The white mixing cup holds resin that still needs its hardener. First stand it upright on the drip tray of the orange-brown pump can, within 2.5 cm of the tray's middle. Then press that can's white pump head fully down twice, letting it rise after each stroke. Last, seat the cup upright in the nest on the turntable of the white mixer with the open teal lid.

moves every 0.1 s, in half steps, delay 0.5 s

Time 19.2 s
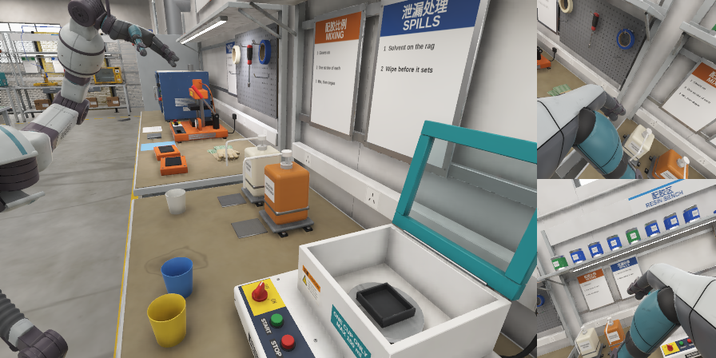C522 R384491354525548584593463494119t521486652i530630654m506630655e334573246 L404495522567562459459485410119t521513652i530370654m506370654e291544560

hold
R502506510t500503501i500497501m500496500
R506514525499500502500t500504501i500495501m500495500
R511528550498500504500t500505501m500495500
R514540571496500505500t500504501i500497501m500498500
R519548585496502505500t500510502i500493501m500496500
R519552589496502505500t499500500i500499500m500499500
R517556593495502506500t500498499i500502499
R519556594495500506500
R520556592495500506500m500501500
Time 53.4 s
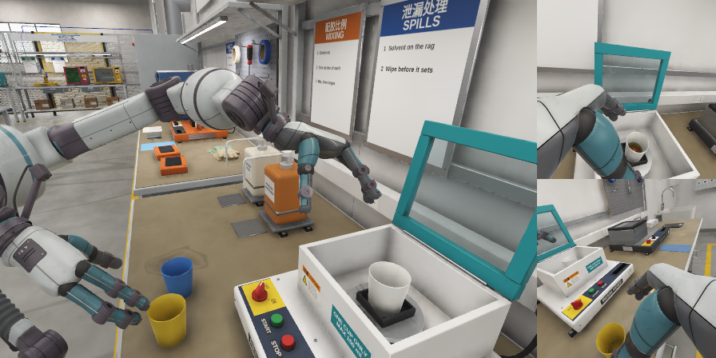C522 R433588350552574542563500422119t522486652i530628654m506630655e335556247 L529557371525576440407501463119t521514652i530372654m505370655e420527484

hold
hold
hold
hold
hold
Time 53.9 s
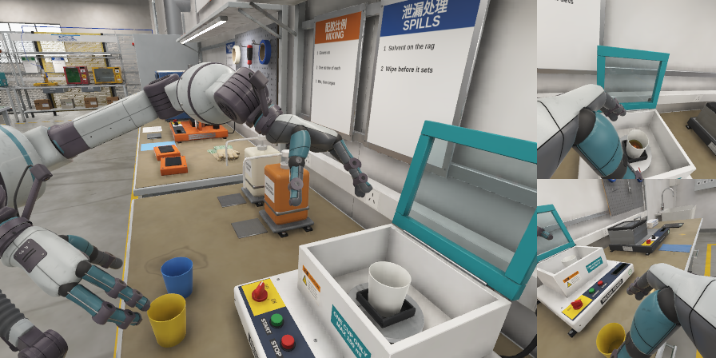C522 R434588350552574542563500422119t522486652i530628654m506630655e335556247 L526555371524577440407500463119t521514652i530372654m505370655e418525486

hold
hold
hold
hold
hold
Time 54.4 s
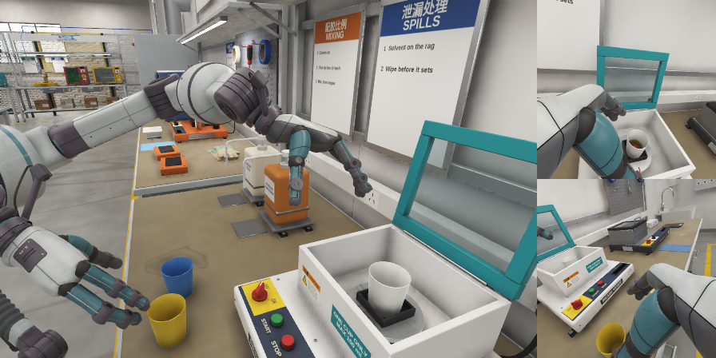C522 R434588350552574542563500422119t522486652i530628654m506630655e335556247 L526555371523577440407500463119t521514652i530372654m505370655e418525486

hold
hold
hold
hold
hold
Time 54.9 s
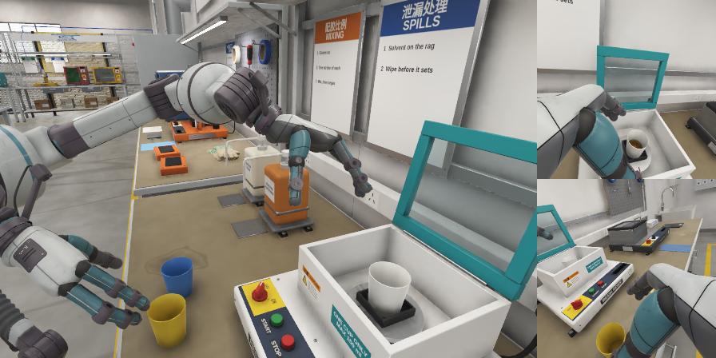C522 R434588350552574542563500422119t522486652i530628654m506630655e335556247 L526555371523577440407500463119t521514652i530372654m505370655e418525486

hold
hold
hold
hold
hold
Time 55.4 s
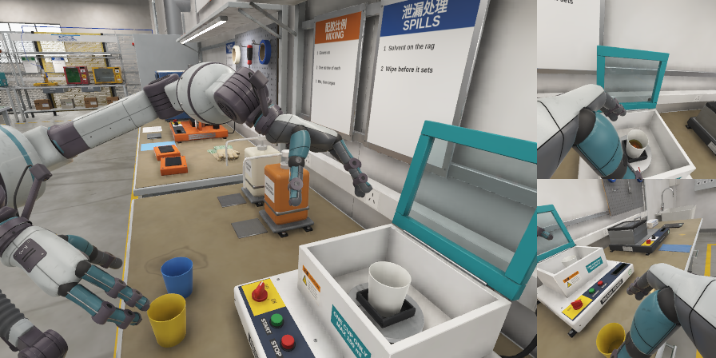C522 R434588350552574542563500422119t522486652i530628654m506630655e335556247 L526555371523577440407500463119t521514652i530372654m505370655e418525486

done
